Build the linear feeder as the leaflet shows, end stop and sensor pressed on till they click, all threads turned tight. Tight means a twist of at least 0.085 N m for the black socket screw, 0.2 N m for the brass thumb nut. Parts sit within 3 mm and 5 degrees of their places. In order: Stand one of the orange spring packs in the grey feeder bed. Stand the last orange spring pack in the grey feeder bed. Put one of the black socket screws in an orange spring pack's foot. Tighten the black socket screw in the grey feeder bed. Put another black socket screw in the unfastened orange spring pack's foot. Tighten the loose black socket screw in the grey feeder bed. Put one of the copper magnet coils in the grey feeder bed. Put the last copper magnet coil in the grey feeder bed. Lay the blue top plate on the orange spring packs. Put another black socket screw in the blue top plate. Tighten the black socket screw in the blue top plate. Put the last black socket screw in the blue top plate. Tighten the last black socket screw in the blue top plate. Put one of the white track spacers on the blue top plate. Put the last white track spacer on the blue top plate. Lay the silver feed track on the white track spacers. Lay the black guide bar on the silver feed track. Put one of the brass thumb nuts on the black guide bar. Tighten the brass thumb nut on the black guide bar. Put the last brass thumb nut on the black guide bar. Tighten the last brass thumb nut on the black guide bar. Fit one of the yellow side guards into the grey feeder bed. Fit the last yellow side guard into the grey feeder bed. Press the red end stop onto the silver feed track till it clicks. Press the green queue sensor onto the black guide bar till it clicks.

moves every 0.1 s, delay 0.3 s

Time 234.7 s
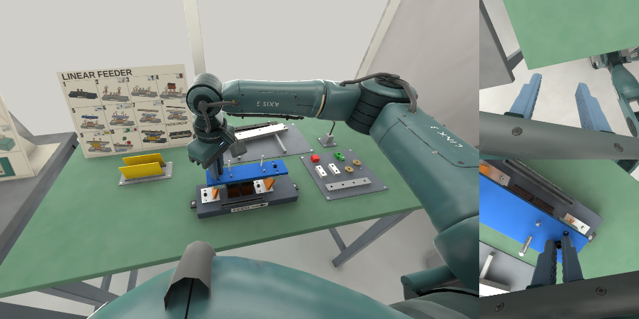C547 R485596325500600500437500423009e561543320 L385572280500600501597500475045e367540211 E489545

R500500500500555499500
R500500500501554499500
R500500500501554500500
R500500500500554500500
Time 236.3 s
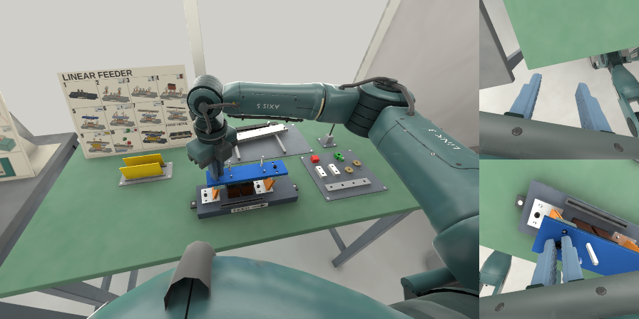C547 R485597325500600499575501566009e561545320 L385572280500600501597500475045e367540211 E489545

R500500500500554500500
R500500500500554499500
R500499500500554499500
R500499500501554500500e501498500
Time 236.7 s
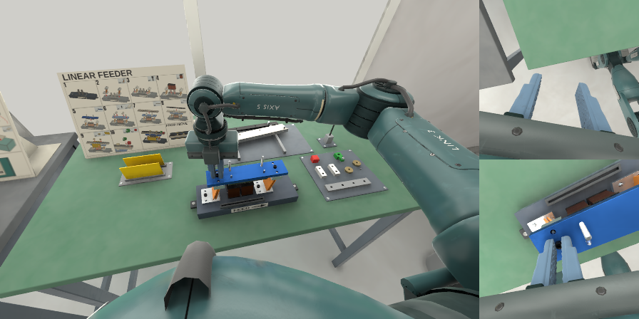C547 R485597325499600500599501489009e561546320 L385572280500600501597500475045e367540211 E489545

R500499500501554500500
R500499500500551499500
R500499500500532499500
R500499500500511500510
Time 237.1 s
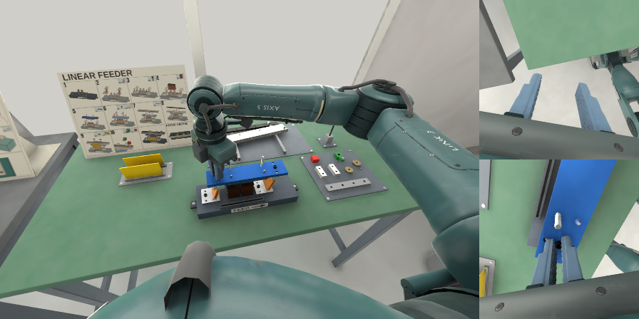C547 R485597325499600500560501420009e561546320 L385572280500600501597500475045e367540211 E489545

R500499500500501500506
hold
hold
R500501500500496500500
